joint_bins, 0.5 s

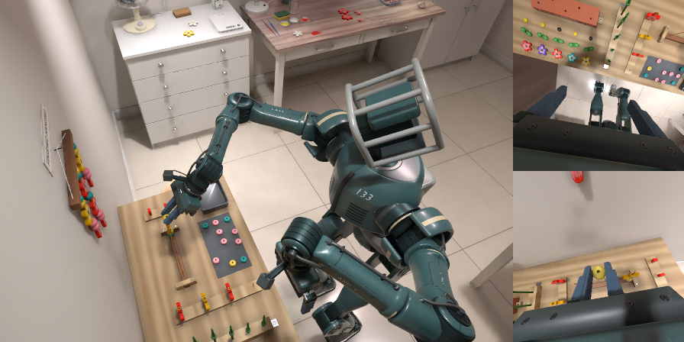R joints 102 39 -93 95 61 -70 -117, 630 -174 252, 71 -1 -71, -2 -100 -1, 22. L joints 130 43 -98 94 121 -107 54, 416 206 368, 0 0 -100, 0 -100 0, 110. Torso joints 352. Base. Camera 633 484 1165, -27 -59 -76, -91 40 0

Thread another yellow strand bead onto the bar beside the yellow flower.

118 127 125 126 118 136 132 36 128 128 128 128 128 128 128 255 128 128 128 128
